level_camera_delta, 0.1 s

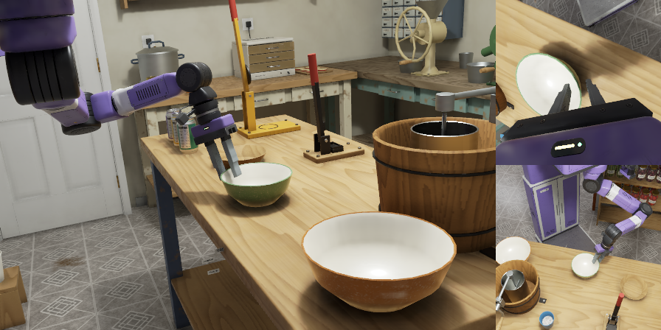R -79 402 1208, 26 95 -18, -80 32 52, 36. Camera 463, -2 30 95, 100 8 0

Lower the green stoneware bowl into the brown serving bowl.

R500502499500500500500
